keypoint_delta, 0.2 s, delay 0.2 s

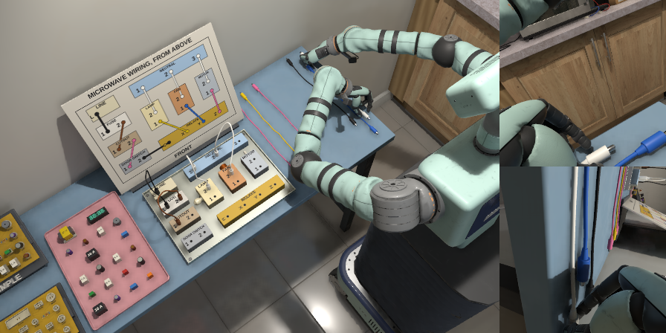R 113 1278 1122, -44 64 62, -81 0 -58, 1, tips 13 29 105, 13 49 106, 5 37 58. L 290 1271 873, 25 91 -35, -81 0 -58, 11, tips 13 -23 104, 13 -56 105, 6 -36 63. Base. Camera 1289, -6 88 47, 100 6 0

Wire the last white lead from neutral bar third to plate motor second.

R501482498496500497503500503t501508498i501493498m500500497 L500500500503501503496501497t500499500i500501500m500500500 B500500500
